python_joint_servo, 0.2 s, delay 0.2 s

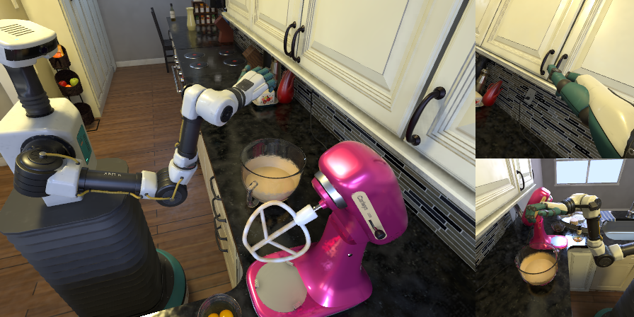R joints 65 0 103 38 -81 1, 637 -81 393, 52 56 -64, 61 28 74, 0, tips 65 96 80, 23 80 105, 5 84 111, -13 78 106, -31 68 91. Torso joints 323. Camera 381 -794 730, 21 76 -62, 96 -27 0
arm.servo_j([1.127, -0.004, 1.792, 0.666, -1.421, 0.023])
arm.gripper.move(0.000)
arm.move_thumb(0.065, 0.096, 0.080)
arm.move_index(0.023, 0.080, 0.105)
arm.move_middle(0.005, 0.084, 0.111)
arm.move_ring(-0.013, 0.078, 0.106)
arm.move_little(-0.031, 0.068, 0.091)
torso.move(0.323)

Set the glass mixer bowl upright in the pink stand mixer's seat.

arm.servo_j([0.682, 0.240, 2.020, 1.080, -0.704, -0.208])
arm.move_ring(-0.014, 0.079, 0.106)
